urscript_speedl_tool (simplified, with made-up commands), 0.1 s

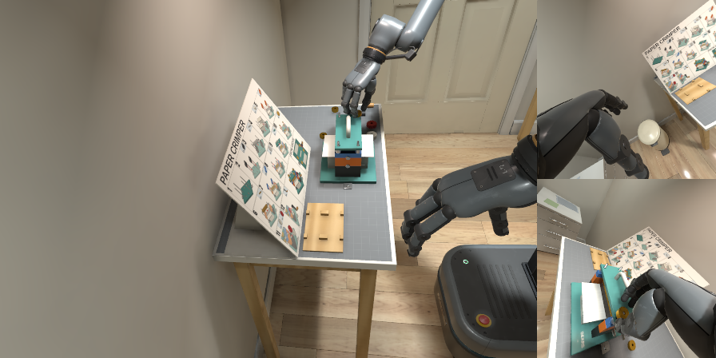R 172 658 934, -11 99 -9, -76 -14 -64, 30, tips 17 23 123, 26 70 124, 6 69 124, -13 40 66. L 198 450 332, 0 100 0, 100 0 -9, 96, tips 17 13 122, 29 -106 123, 6 -107 125, -18 -107 121. Base. Camera 1609, -9 69 72, 99 14 0

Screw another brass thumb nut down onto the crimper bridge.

right: speedl(in_tool([-0.018, -0.008, -0.001, -0.02, 0.06, -0.44]), a=5)
right: rq_move(176)
right: set_thumb([0.000, 0.000, 0.000])
right: set_index([0.000, 0.000, 0.000])
right: set_middle([0.000, 0.000, 0.000])
right: set_ring([0.000, 0.000, 0.000])
left: speedl(in_tool([0.000, 0.000, 0.000, 0.00, 0.00, 0.00]), a=5)
left: rq_move(0)
left: set_thumb([0.000, 0.000, 0.000])
left: set_index([0.000, 0.000, 0.000])
left: set_middle([0.000, 0.000, 0.000])
left: set_ring([0.000, 0.000, 0.000])
set_base([0.000, 0.000, 0.00])
